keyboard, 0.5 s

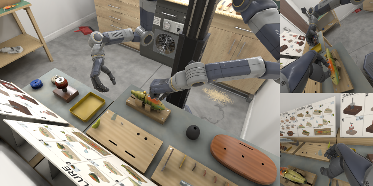R -132 582 561, 62 67 -41, -55 0 -84, 38, tips 15 20 124, 21 73 125, 4 73 125, -13 74 121, -28 76 110. L 91 586 496, -5 100 3, 89 6 -44, 4, tips 15 -33 124, 15 -61 125, 7 -43 71, -10 -41 62, -22 -39 56. Base. Camera 1569, 1 75 66, 100 -2 0

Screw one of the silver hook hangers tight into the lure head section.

L> f2 w1 q41 l1 x1 middle -1 -1 2 ring 0 0 3 little 0 0 2
